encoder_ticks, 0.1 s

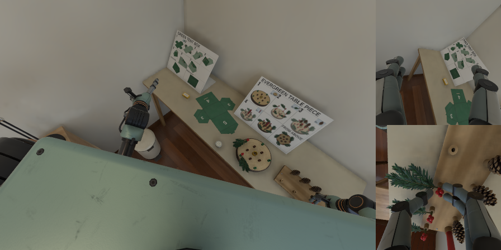R joints -26 54 67 66 -53 -10, 228 -617 60, 0 0 -100, 97 -23 0, 18, tips 0 -18 146, 12 16 147, -12 17 147. L joints -17 5 126 -26 -47 153, 514 329 350, 86 34 -38, 49 -73 47, 126, tips 0 75 145, 12 -74 147, -12 -74 147. Torso joints 932. Base. Camera 113 13 873, 45 11 -89, 24 -97 0
1755,2659,2812,2800,1448,1935,18,0,-18,146,12,16,147,-12,17,147,1850,2106,3482,1749,1510,3788,126,0,75,145,12,-74,147,-12,-74,147,932,0,0,2048

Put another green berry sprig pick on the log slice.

1755,2659,2812,2800,1449,1935,8,0,-12,146,12,10,147,-12,11,147,1850,2106,3482,1749,1511,3788,126,0,75,145,12,-74,147,-12,-74,147,932,0,0,2048
